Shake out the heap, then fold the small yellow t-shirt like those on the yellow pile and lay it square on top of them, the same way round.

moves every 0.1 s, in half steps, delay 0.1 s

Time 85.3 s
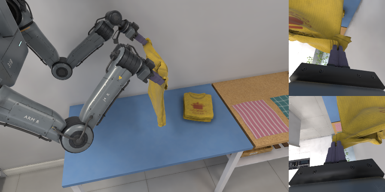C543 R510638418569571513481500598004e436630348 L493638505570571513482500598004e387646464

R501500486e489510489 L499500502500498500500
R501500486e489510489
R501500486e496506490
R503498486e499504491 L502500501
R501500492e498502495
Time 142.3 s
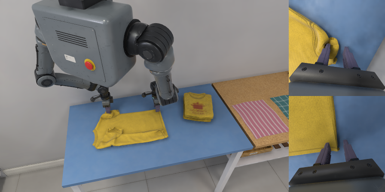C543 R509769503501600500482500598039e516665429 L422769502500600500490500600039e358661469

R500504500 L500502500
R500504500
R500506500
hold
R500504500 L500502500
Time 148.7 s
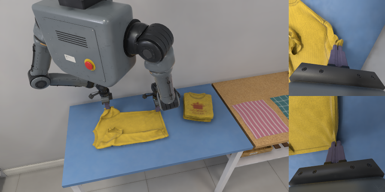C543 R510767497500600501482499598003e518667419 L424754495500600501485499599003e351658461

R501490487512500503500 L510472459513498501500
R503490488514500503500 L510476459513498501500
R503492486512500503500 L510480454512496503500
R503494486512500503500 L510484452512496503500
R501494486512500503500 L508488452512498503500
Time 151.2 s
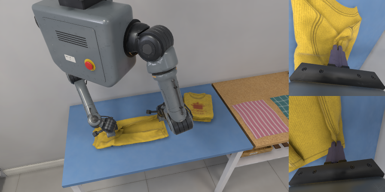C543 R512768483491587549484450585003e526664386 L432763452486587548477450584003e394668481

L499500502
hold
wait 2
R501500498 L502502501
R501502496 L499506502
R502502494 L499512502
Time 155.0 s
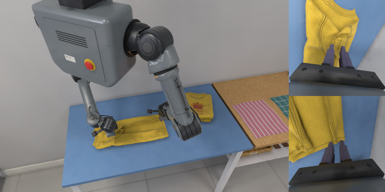C543 R514758475491586550484450585019e531658375 L433756447487587548476450583020e400668483

hold
hold
R501500498
hold
hold
hold
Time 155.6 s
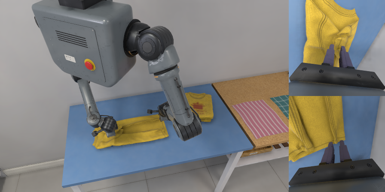C543 R514758475491586550484450585019e531658375 L434756447487587548476450583020e400668483

R494492489494496500504 L492494503494500500504
R485484477486492497508 L484486507488498497508
R478474468481488493500 L476478512483496495500
R474468457478484491512 L471470514477496493511
R472466452475482492500 L468468515475496492500
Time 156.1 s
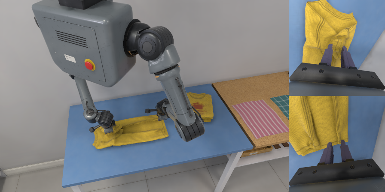C543 R510752467492593537474462589031e534656372 L429751449489593536473463589031e390665492

R472464452473482492505 L468468515475496492505
R472464450473482492500 L468468511473496492500
R470464451473482492504 L470468512473496492504
R473466455475484492500 L471470512478496491500
R477470461477486493500 L475472514480496492500e380450456
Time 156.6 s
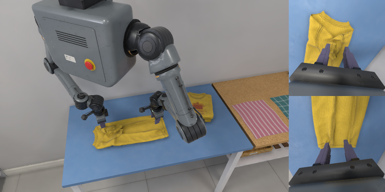C543 R502742454495599513457487589040e532656370 L420742452496599512467488594040e356656492

R482474465480488492500 L480476512481496493500e395450445
R483478472483490493500 L480480512485498494500e417456439
R489486478489492496500 L484486507491498496500e448468453
R496494490494496498503 L491494505496500499503
L500500504
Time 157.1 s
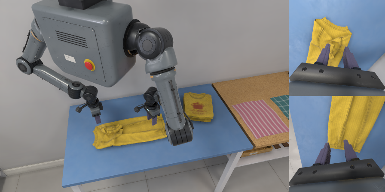C543 R499737447500600500449500586040e522659369 L416737455500600500465500594040e337646479

hold
hold
hold
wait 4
R499500502
hold
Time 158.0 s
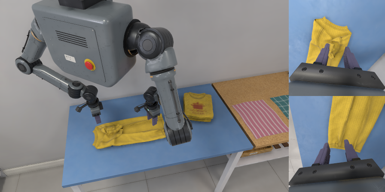C543 R499737447500600500449500586043e521659369 L416737455500600500466500594043e337646479

R499500502
hold
hold
L513506510500502500493
L526516521500504500481
L536528529500508500500
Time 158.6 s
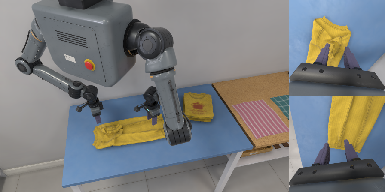C543 R499737448500600500449500586043e521659370 L418738457500600500467500594043e338648476

L542536534500512500469
L541540533500512500500
L536544527500512500475
L529548520501512498500
L523550513501512498500
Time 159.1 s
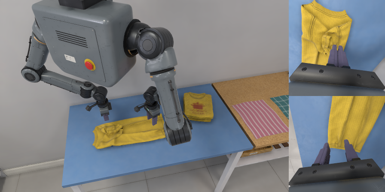C543 R499737448500600500449500586043e521659370 L428749465500600500477500597000e348656471

L517554507500508500500
L513556501
L508548497
L503536497
L501518498
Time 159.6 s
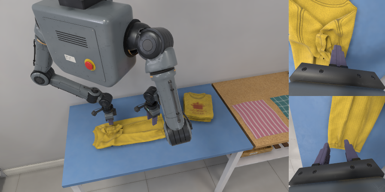C543 R499737448500600500449500586043e521659370 L432764466500600500482500598000e356661471

hold
hold
L500500494
L503500488
L503500482
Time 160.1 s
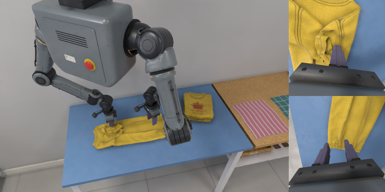C543 R499737448500600500449500586043e521659370 L432765464500600500481500598000e356661470

L503500475
L504500474
L504500474
L503500475
L503500475
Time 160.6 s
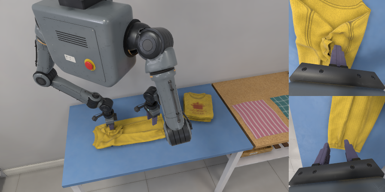C543 R499737448500600500449500586043e521659370 L433765457500600500481500598000e358661470

L504500474
L506500474500502500500
L506500474
L504500474
L504500474
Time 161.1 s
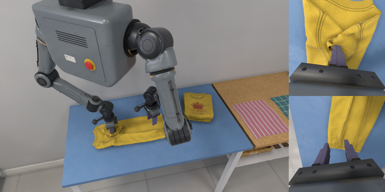C543 R499737448500600500449500586043e521659370 L435765450500600500482500598000e360663469

L504502474
L506502474
L506502474
L504502474
L503502475
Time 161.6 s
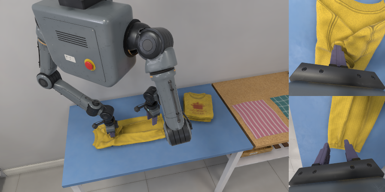C543 R499737448500600500449500586043e521659370 L436766443500600500482500598000e363664467

L504502480
L503500486
hold
L501500498
hold
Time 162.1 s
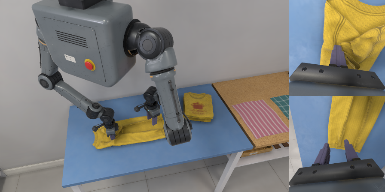C543 R499737448500600500449500586043e521659370 L437766440500600500482500598000e364664466

hold
hold
L503502486
L508502475
L507494477
L501482487500498500500
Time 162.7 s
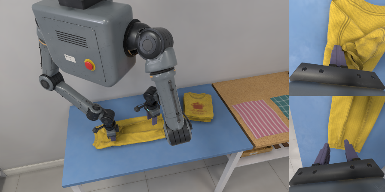C543 R499737448500600500449500586043e521659370 L438766436500600500482500598000e366665465

L493462497
L488448502500502500500
L488458508500506500500
L489474513500512500500
L489484522500518500500
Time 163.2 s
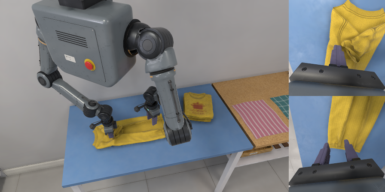C543 R499737448500600500449500586043e521659370 L435755437500600500486500599000e361663471

L486488529500520500500
L484490539500522500500
L483492549500522500500
L482496557500522500500
L481498559500520500500
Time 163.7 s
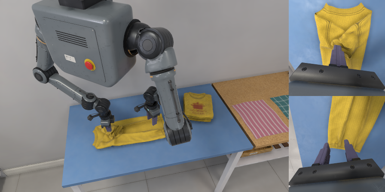C543 R499737448500600500449500586043e521659370 L431753449500600500507500600000e354659476

L485498550500516500500
L489498539500512500500
L494500521
hold
hold
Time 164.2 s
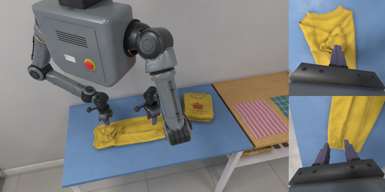C543 R499737448500600500449500586043e521659370 L428752457500600500516500599000e350656477

hold
hold
L502512501500506500514
L502524501499514502516
L504534501499520502500
L506540500500524500526
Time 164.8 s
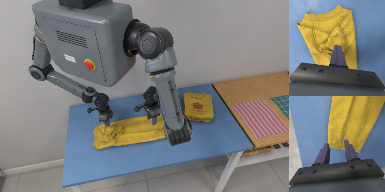C543 R499737448500600500449500586043e521659370 L429756457500600500523500597000e353658478

L510538502500526500500
L514530501500526500511
L518522498500518500500
L523514492500510500500
L530510484
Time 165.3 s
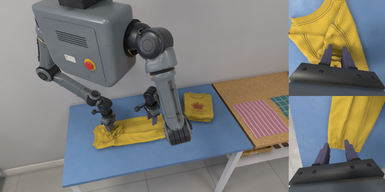C543 R499737448500600500449500586043e521659370 L432765457499600500543500590029e360661480

L537508478
L539506477
L539504477
L543502478
L546502477
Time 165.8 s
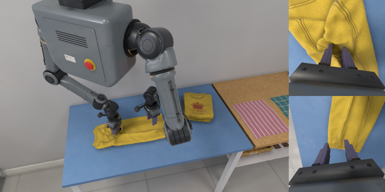C543 R499737448500600500449500586043e521659370 L443767451499600500544500590029e370666476

L543502478
L539502479
L527502485
L516498491500498500500
L505486498500494500500
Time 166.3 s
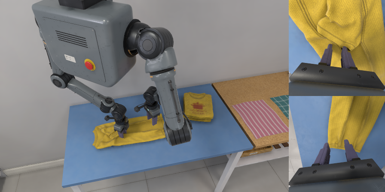C543 R499737448500600500449500586043e521659370 L453767446499600500543500590029e378668473

L499472502500490500500
L495460507500488500500
L492456510500488500500
L490460509500486500500
L488470508500484500503
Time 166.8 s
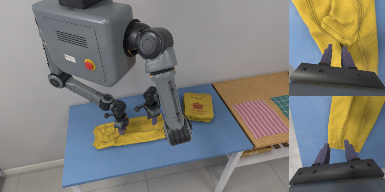C543 R499737448500600500449500586043e521659370 L452758448499600500534500594029e372667473

L486474507500484500500
L482474508500484500504
L481474510500484500500
L477476510500484500500
L474476511500484500500
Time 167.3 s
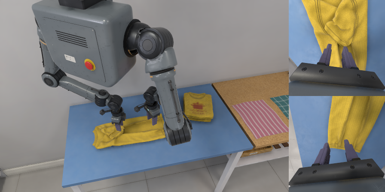C543 R499737448500600500449500586043e521659370 L447750450500600500519500598033e364664472

L471478512500484500504
L468480511500484500500
L466480510500484500500
L463482511502484501500
L460484514502484501503
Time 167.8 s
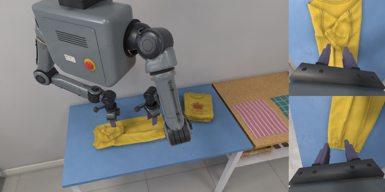C543 R499737448500600500449500586043e521659370 L438744453500600500503500600037e354659474

L457486515500484500500
L455486515500484500500
L454488514500484500500
L453492516500484500503
L459496512500488500500
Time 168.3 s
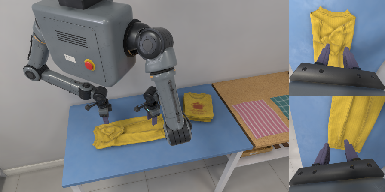C543 R499737448500600500449500586043e521659370 L426740457500600500488500599043e342652473

L471498508500492500500
L485498505
hold
hold
hold
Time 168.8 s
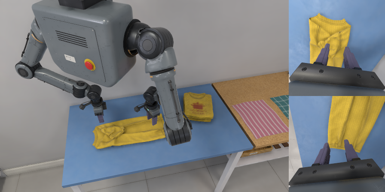C543 R499737448500600500449500586043e521659370 L421740458500600500482500598043e339649473

B498501495
B494504480
B489507463
B486510453
B486510454
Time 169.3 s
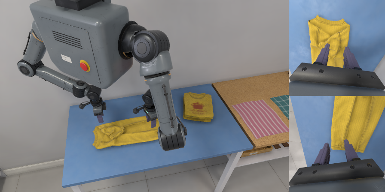C543 R496737440500600500458500591043e510659360 L419740458500600500492500600043e339649480

B489507465
R502500501 B495503483
hold
B500500500
B499500497
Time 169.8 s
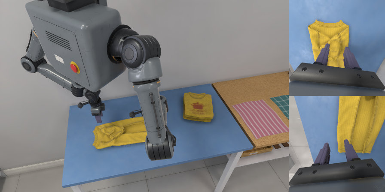C543 R494737435500600500464500593043e503659354 L419740458500600500499500600043e340649486

B499501495
B498501494
B497502492
B497502490
B497502489
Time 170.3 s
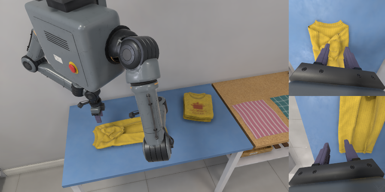C543 R492737433500600500466500594043e500659352 L418740458500600500502500600043e340649488

B497502489
B496502488
B496503486
B496503485
B495503485
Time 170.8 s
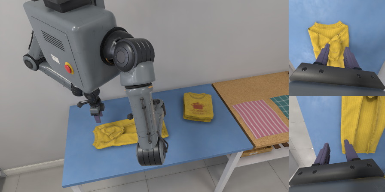C543 R490737429500600500471500596043e494659348 L417740458500600500507500600043e341649492

B495503484
B495503483
B495503483
B495504483
B495504483
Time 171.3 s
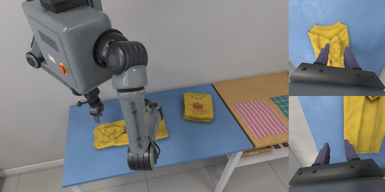C543 R488737424500600500477500597043e485659343 L417740458500600500513500599043e343649497

B495503483
B495503483
B495503483
B495503484
B495503484
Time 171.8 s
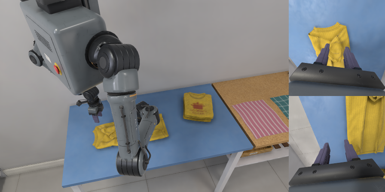C543 R484737420500600500484500599043e477659339 L416740458500600500520500598043e345649501

B495503485
B495503486
B496503486
B496503487
B497502489
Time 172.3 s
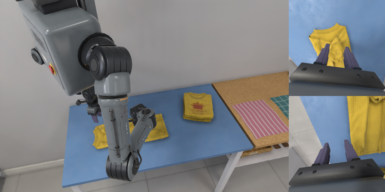C543 R481737417500600500489500599043e469659336 L415740459500600500525500597043e346649506

B497502490
B497502491
B497501492
B498501493
B499501495
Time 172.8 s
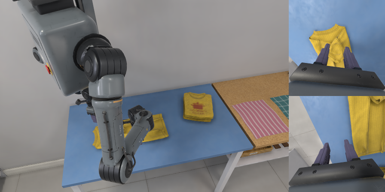C543 R479737414500600500493500600043e465659334 L414740459500600500528500596043e347649508

B499501497
hold
hold
hold
hold
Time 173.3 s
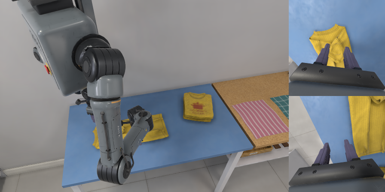C543 R479737414500600500493500600043e464659334 L414740459500600500529500596043e347649508

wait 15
R500508500e500508500 L500508500e500508500
R500522500e500522500 L500522500e500522500
R500538500e504534500 L500538500e501536498
R500548500e512538498 L500548500e501542496
R500548500e512538498 L500546500e501542498
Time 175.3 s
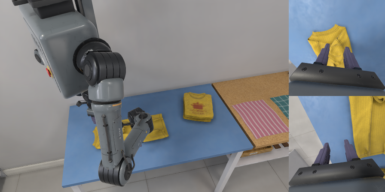C543 R479744414500600500493500600043e465666334 L414746459500600500529500596043e348656508

R500542500e505538498 L500542500e501540498
R500532500e494540500 L500534500e499538502
R500518500e481534503 L500518500e498528506
hold
hold
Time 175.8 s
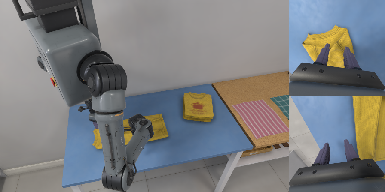C543 R479752414500600500493500600043e464675334 L414755459500600500529500596043e347664508

hold
hold
hold
B495498496
B482495487
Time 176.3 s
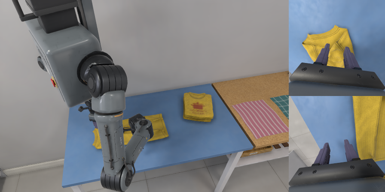C543 R479752414500600500493500600043e463674333 L414755459500600500529500596043e347664508

B467492476
B456489468
B450487463
B449487462
B453488466
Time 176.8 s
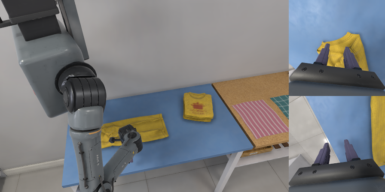C543 R463752391500600500504500600043e436674311 L403755443500600500539500592043e342664499

L499500502 B463490473
B478494483
hold
hold
hold
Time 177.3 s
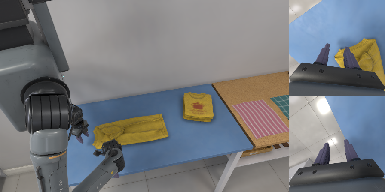C543 R451752378500600500511500599043e422674302 L395755433500600500546500589043e339664494

hold
R497500497
hold
hold
hold
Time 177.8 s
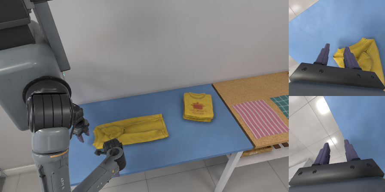C543 R451752378500600500511500599043e422674302 L396755434500600500545500589043e339664494

R507494503500492500500 L514494503500502500500
R518488509500484500500 L532486506500506500500
R530482516500476500500 L550478509500510500500
R535478520500468500500 L564472512500512500500
R538476524500466500500e448524593 L569470515500512500500
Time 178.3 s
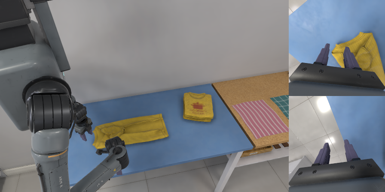C543 R456749381500600500497500600043e416679313 L404751435500600500550500586043e337667487

R538476524498466499500e447518600 L569472517500512500503
R535478525498466499500e463514597 L567474520500514500500
R540476529498466499503e480510589 L569474521500514500500
R542476530498466499500e493506577 L570474519503512499500
R539478531500466500500e505504564 L569476521503512499503
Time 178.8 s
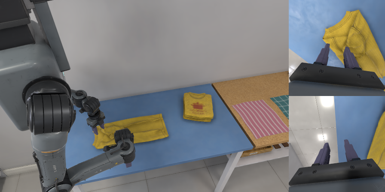C543 R466743388500600500464500593043e407682339 L423743440500600499561501579046e339674465

R539480533501466498500e513504553 L570478524500512500500
R535482531501468498500e520504542 L565482520500512500500
R523490518498480499500e515502523 L541488510
L513496505
R497500501500500500500 L497500501500500500500
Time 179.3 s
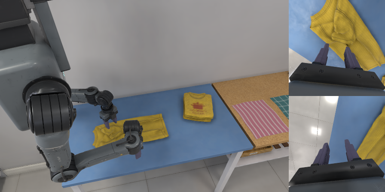C543 R475738395500600500442500581046e410682349 L438738445500600500568500574047e349679455

L498500499
hold
hold
hold
hold
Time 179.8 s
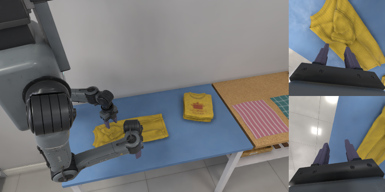C543 R475738395500600500442500581046e410682349 L438739445500600500568500574047e349679455

Re499502480
Re500502463
Re501500460
Re500500461
Re501500464
